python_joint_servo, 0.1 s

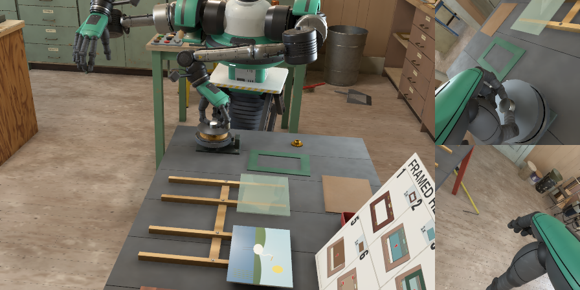R joints 55 75 -19 116 -107 88 -150, 488 -348 245, 0 0 -100, 100 0 0, 96, tips 15 -12 123, 21 106 124, 4 106 125, -13 107 122, -28 104 102. L joints 101 6 -100 91 79 -115 161, 447 2 67, 1 0 -100, -21 -98 0, 10, tips 17 -29 106, 18 -64 107, 6 -45 63, -10 -43 56, -22 -42 51. Torso joints 217. Base. Camera 1649 354 644, -86 -24 -45, -28 96 3
right.servo_j([0.962, 1.314, -0.327, 2.024, -1.870, 1.540, -2.622])
right.gripper.move(0.096)
right.move_thumb(0.015, -0.012, 0.123)
right.move_index(0.021, 0.106, 0.124)
right.move_middle(0.004, 0.106, 0.125)
right.move_ring(-0.013, 0.107, 0.122)
right.move_little(-0.028, 0.104, 0.102)
left.servo_j([1.755, 0.105, -1.741, 1.583, 1.386, -2.015, 2.802])
left.gripper.move(0.010)
left.move_thumb(0.017, -0.029, 0.106)
left.move_index(0.018, -0.064, 0.107)
left.move_middle(0.006, -0.045, 0.063)
left.move_ring(-0.010, -0.043, 0.056)
left.move_little(-0.022, -0.042, 0.051)
torso.move(0.217)
base.move(0.000, 0.000, 0.000)

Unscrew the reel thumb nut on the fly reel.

right.servo_j([0.962, 1.310, -0.330, 2.021, -1.873, 1.540, -2.623])
left.servo_j([1.770, 0.110, -1.758, 1.598, 1.388, -1.995, 2.784])
left.gripper.move(0.000)
left.move_thumb(0.018, -0.035, 0.104)
left.move_index(0.019, -0.057, 0.105)
left.move_middle(0.006, -0.045, 0.062)
left.move_little(-0.021, -0.041, 0.052)
